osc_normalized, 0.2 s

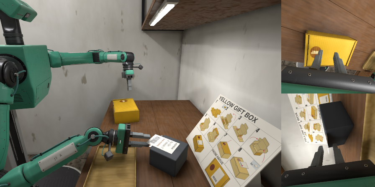R 615 -415 897, 97 -18 -14, -14 1 -99, 26. L 630 39 987, 0 -25 -97, -2 -97 25, 30. Base. Camera 454 -936 1277, 24 92 -31, 97 -25 0

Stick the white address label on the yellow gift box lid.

[0.042, -0.007, -0.005, 0.000, 0.000, 0.000, 0.52, 0.000, 0.000, 0.000, 0.000, 0.000, 0.000, 0.45, 0.000, 0.000, 0.000]
